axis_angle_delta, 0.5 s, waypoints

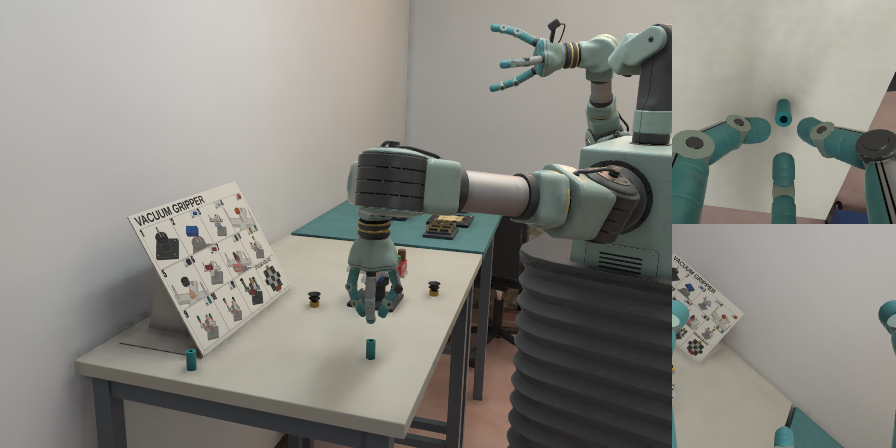R 423 -217 561, 82 57 -7, 58 -81 12, 142, tips 0 -82 147, 71 41 147, -71 41 147. L 402 316 91, 0 0 -100, -50 -87 0, 24, tips 0 20 147, 17 -10 146, -17 -10 147. Base. Camera -242 1242 538, 60 -76 -24, -78 -62 1

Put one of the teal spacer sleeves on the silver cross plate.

right position: 0.1 0.0 0.0; rotation: 0.63 -0.60 -0.48 0.1
left position: -0.3 0.7 -2.7; rotation: 0.40 0.48 0.78 0.9; gripper: 2.5; thumb: 0.0 0.0 0.0; index: -0.1 0.1 0.0; middle: 0.0 0.0 0.0
base: 0.0 0.0 0.0
